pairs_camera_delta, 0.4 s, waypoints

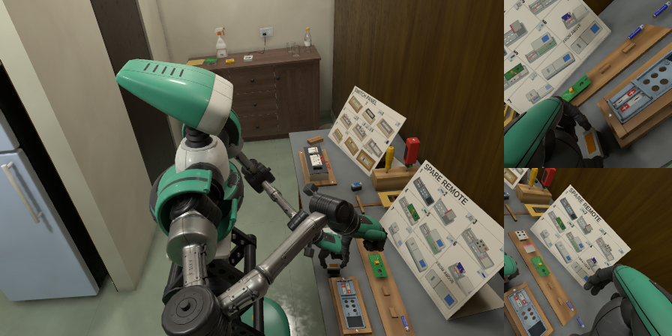R 266 201 863, 11 82 56, 90 -32 29, 66, tips 16 6 125, 23 87 126, 6 87 126, -10 40 66, -21 39 60. L 275 326 1180, 12 81 57, -99 8 10, 24, tips 14 -19 124, 17 -72 125, 6 -44 67, -10 -40 60, -21 -40 54. Base. Camera 993, -10 -82 -56

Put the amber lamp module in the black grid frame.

R: position x=+0 y=+0 z=+0 grip=+1 thumb thumb_x=+0 thumb_y=+0 thumb_z=+0 index index_x=+0 index_y=+0 index_z=+0 middle middle_x=+0 middle_y=+0 middle_z=+0 ring ring_x=+0 ring_y=+0 ring_z=+0 little little_x=+0 little_y=+0 little_z=+0 | L: position x=-1 y=-12 z=-8 grip=-15 thumb thumb_x=+3 thumb_y=-29 thumb_z=-8 index index_x=+3 index_y=+29 index_z=-9 middle middle_x=+0 middle_y=-1 middle_z=-4 ring ring_x=+0 ring_y=-1 ring_z=-3 little little_x=+0 little_y=-1 little_z=-2 | base forward=+0 left=+0 turn_left=+0.0
